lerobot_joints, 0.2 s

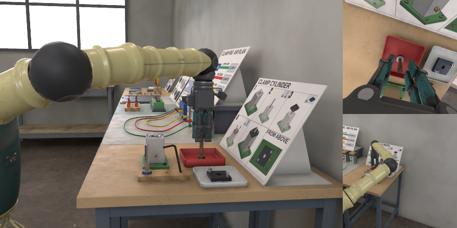R joints 112 17 80 77 -69 -92 -134, 823 48 90, -1 0 -100, 21 -98 0, 36. Torso joints 425. Camera 810 -923 315, -9 98 -16, 100 9 1
{"j1.pos": 112.1, "j2.pos": 17.3, "j3.pos": 79.6, "j4.pos": 77.2, "j5.pos": -68.6, "j6.pos": -91.6, "j7.pos": -133.7, "grip.pos": 32, "t1.pos": 424.9}

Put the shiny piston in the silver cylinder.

{"j1.pos": 112.6, "j2.pos": 17.2, "j3.pos": 79.7, "j4.pos": 76.9, "j5.pos": -68.1, "j6.pos": -92.1, "j7.pos": -133.9, "grip.pos": 32, "t1.pos": 425.0}
